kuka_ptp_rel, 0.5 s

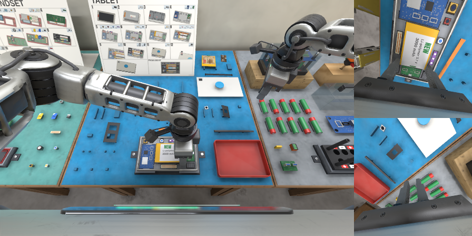R joints 87 55 -104 94 -93 74 -23, 461 -290 112, 0 0 -100, 89 -46 0, 18. L joints 71 12 -106 105 70 -75 8, 286 -18 31, -8 -2 -100, 100 0 -8, 66. Torso joints 462. Base. Head 0 58. Camera 109 0 518, 53 0 -85, 0 -100 0

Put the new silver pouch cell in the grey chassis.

L: PTP_REL {A1 0.05, A2 -0.80, A3 -1.82, A4 2.47, A5 -5.53, A6 -0.85, A7 4.94}
L: GRIP(62.2)
